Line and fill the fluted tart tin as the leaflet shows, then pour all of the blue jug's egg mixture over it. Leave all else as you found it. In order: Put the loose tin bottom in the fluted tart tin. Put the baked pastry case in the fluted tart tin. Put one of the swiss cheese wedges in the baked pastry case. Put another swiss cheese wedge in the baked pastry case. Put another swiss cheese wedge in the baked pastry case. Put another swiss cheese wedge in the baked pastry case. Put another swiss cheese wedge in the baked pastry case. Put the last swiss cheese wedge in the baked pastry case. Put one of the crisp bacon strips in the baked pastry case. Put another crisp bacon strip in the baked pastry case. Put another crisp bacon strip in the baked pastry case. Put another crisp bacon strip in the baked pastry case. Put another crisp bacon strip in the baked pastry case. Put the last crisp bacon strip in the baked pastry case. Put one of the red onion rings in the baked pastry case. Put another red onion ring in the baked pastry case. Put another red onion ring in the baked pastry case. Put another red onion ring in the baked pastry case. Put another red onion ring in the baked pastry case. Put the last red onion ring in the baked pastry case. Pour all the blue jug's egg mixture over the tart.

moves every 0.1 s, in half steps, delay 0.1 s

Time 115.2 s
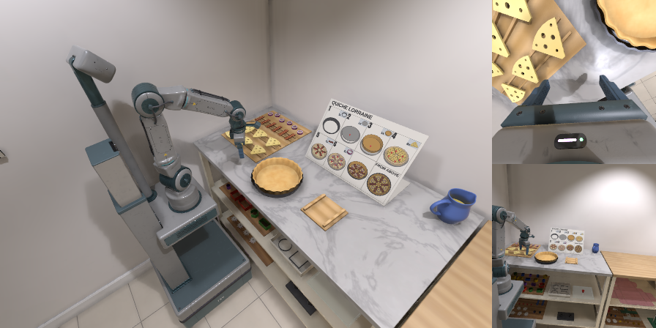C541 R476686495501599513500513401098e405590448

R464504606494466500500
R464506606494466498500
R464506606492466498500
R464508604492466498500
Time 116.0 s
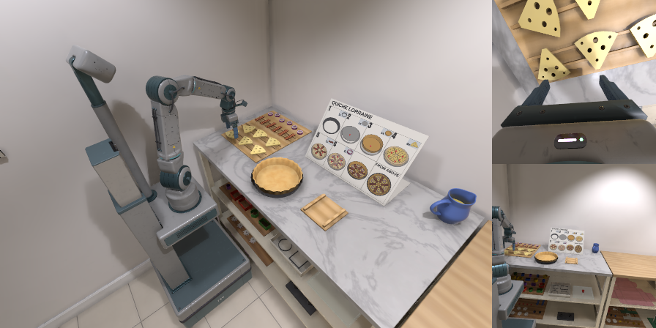C541 R461689538500600502545502411098e411593472

R481504555498482499500
R489504534498488499500
R493502517
hold
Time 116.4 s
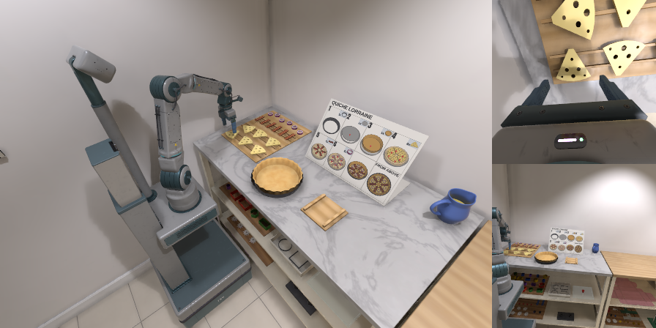C541 R458690548500600500556500417098e411595481

hold
hold
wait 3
R502500499
hold
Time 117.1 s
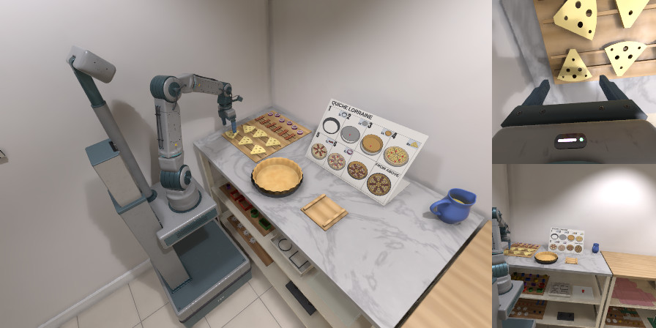C541 R457690549500600500556500417098e411595482

hold
hold
R498516499
R499534498500502500500
R499544498500504500500
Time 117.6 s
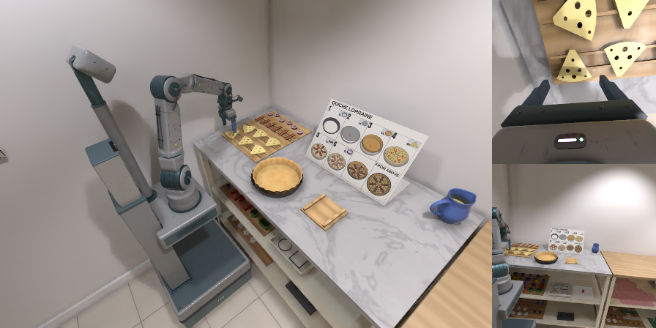C541 R458691548500600500556500417098e411596482

R499540498
R499534498
R498526499
R500514500
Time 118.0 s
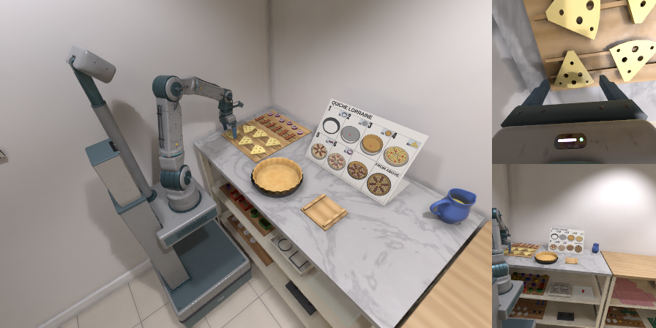C541 R457699548500600500554500416098e412597485

R500504500
hold
R500500500500500500485
hold
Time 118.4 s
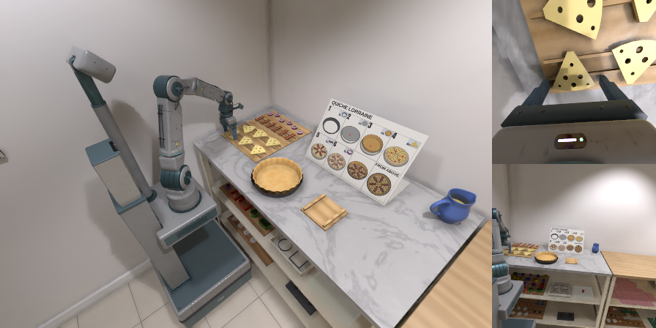C541 R457701548500600500554500416098e412597486

hold
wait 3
R501476496
R505456489500502500500
R516450463499506502500
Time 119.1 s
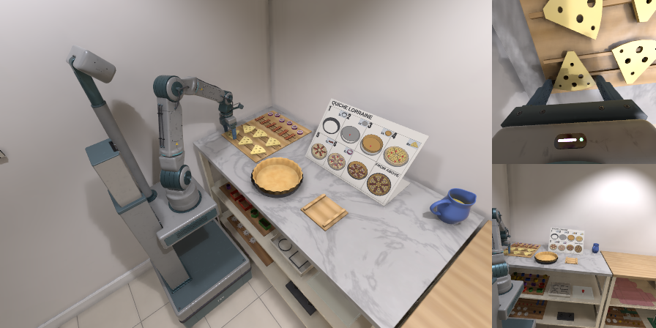C541 R457700548500600500554500416087e412597485

R528466433499510504500
R539476409499514504500
R544482398497514503500
R545486394497514505500
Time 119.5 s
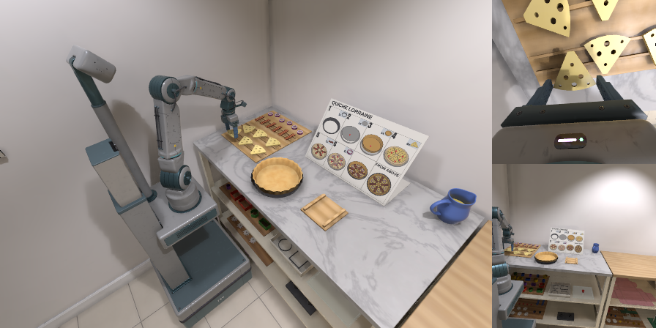C541 R462692536498600500549501413087e412594476

R544490396497514505500
R544490396497516505500
R544490396497516505500
R545494394497516505500
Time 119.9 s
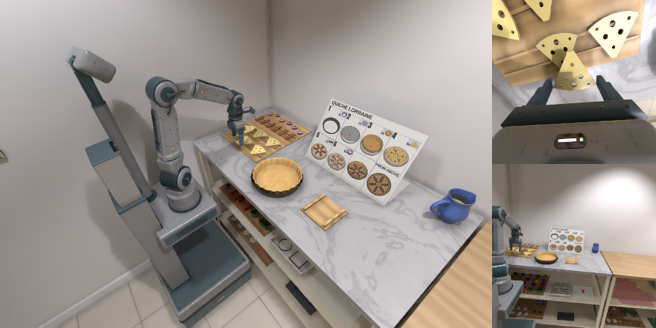C541 R471689515495600498540501408087e412592466

R547496394499514504500
R547496394499514504500
R546496396499514504500
R546500396497516505500
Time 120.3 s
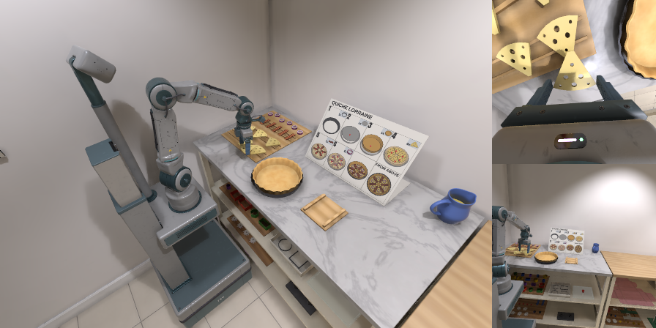C541 R481688494491600498530501405087e413591461

R546502396497516505500
R544504396497516503500
R544504396499514504500
R543506402499514504500
